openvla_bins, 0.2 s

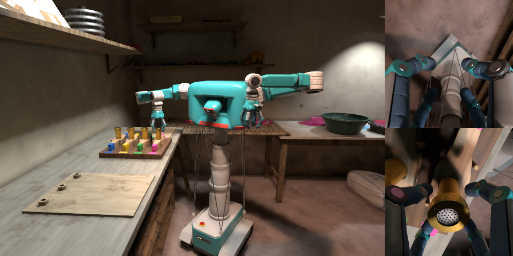R -219 11 1413, 1 97 24, 86 11 -49, 56, tips 0 -35 123, 34 0 123, 0 35 123, -35 0 123. L 288 -13 1079, 2 97 26, -59 22 -78, 45, tips 0 29 124, 30 0 123, 0 -29 123, -30 0 123. Base. Camera 499, -1 -97 -25

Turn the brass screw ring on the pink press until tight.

128 127 128 128 52 110 114 128 128 128 128 128 128 128 128 128 128 128 128 128 128 128 128 128 128 91 128 128 128 128 128 128 128 128 128 128 128 128 128 128 128
